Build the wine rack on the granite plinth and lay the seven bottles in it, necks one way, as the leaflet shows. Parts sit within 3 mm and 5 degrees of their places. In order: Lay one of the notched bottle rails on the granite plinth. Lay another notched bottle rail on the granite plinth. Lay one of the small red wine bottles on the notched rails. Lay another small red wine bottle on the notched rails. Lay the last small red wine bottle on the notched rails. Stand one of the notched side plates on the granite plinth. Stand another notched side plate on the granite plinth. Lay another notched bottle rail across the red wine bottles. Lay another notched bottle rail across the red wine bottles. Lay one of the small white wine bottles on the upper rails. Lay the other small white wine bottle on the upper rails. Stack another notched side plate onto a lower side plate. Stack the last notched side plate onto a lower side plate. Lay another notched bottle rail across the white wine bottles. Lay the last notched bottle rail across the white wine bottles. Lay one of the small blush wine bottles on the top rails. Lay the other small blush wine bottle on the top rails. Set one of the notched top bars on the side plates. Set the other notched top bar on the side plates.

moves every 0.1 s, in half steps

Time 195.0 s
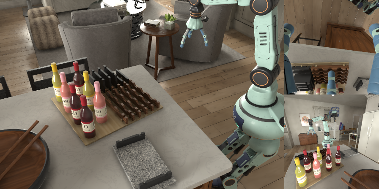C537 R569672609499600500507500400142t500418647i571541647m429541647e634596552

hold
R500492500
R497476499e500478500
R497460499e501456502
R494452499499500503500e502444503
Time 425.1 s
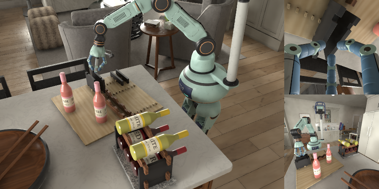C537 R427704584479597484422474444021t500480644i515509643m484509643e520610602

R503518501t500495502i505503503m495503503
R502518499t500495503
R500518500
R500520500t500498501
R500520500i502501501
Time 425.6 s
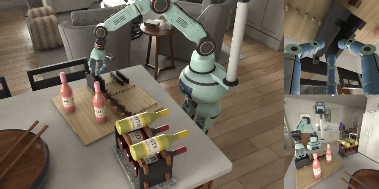C537 R427708584479597484422474444030t500476647i519511646m480511646e519611602

R500520500
R500524500
R500526500
R500518500
hold
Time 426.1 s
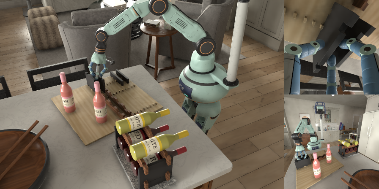C537 R427714584479597485422474444031t500476646i521512647m480512646e517613602

hold
hold
Rt500511500i490494500m509495500
hold
Rt500506500i495497499m505497500
Rt500508496i489493493m511493494
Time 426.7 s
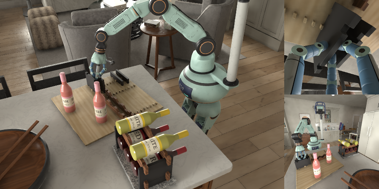C537 R427714584479597485422474444018t500483647i514509648m486509647e517613602

Rt500519488i476485482m523486483
Rt500526482i470481474m530481474
R500488500t500527482i474482476
R499468498500500500500t500528482i475481476m524482477
R503450498500498500500t500528481i475481475m524482476
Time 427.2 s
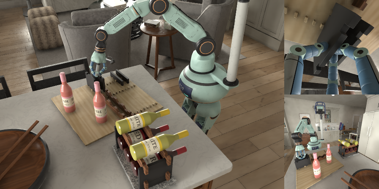C537 R428713584480597485421475444007t500484645i505507642m494507642e518612602

R512438496501494502500
R528434495504486499500m524483477
R550432492509476499500
R561442490510472500500
R558450489509472499500
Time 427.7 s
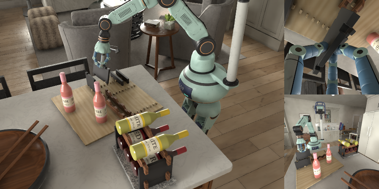C537 R437695583481597487432477431005t500485645i505506642m495506641e529602602

R546464490506478498500
R534474493506484498500
R522486497504490499500
R509494499502494499500
hold
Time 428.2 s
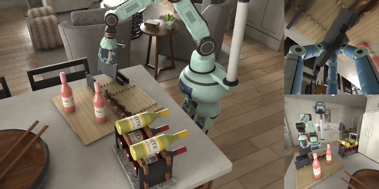C537 R445689581483598489442481421005t500485645i505506642m495506641e537597601

hold
hold
B500501500
B500505500
B500510500
